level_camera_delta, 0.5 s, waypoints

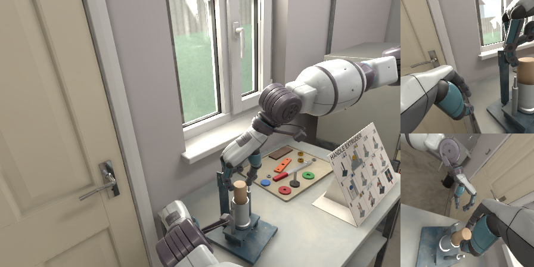R 70 457 625, -3 99 16, -96 1 -28, 19, tips 22 31 153, 23 84 155, 9 55 79. L -79 547 551, 16 88 45, 56 30 -77, 20, tips 22 -38 153, 30 -78 154, 6 -78 155. Base. Camera 663, -4 42 91, 100 9 0

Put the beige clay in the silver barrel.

R501536500500500500485t501508498i501492499m500500500 L500500500t500500499i500499500m499500500 B500500500
